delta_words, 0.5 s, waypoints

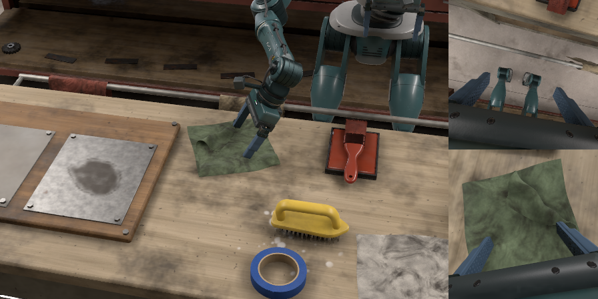R 23 1024 1220, -49 87 -9, -19 -1 98, 110. L 398 844 1404, 0 100 0, -98 0 22, 110. Camera 1902, -2 66 75, 100 2 0

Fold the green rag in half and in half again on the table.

R left 1 down 6 away 4 tipaway 1 cw 6 tipleft 1 open 1 L left 1 down 1 near 1
